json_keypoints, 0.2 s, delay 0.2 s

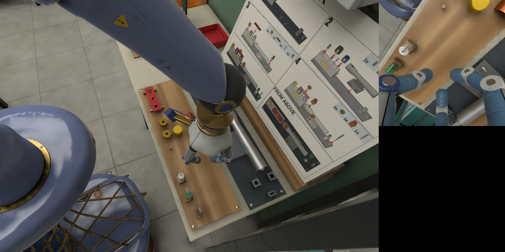R 439 -183 82, 0 1 -100, 100 -2 0, 28, tips 0 -23 146, 19 11 146, -18 11 146. Base. Camera 278 -332 593, 29 40 -87, 82 -57 2
{"arm": {"points": [440.0, -184.1, 202.1, 415.2, -182.9, 82.2, 463.6, -183.7, 82.0], "thumb": [0.0, -23.2, 146.0], "index": [19.2, 11.0, 146.2], "middle": [-18.4, 10.8, 145.6]}, "base": [0.0, 0.0, 0.000]}

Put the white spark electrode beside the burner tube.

{"arm": {"points": [370.3, -182.4, 190.6, 348.7, -183.9, 70.6, 392.4, -180.1, 70.7], "thumb": [0.0, -21.5, 147.0], "index": [18.4, 11.0, 146.7], "middle": [-19.0, 10.9, 147.3]}}
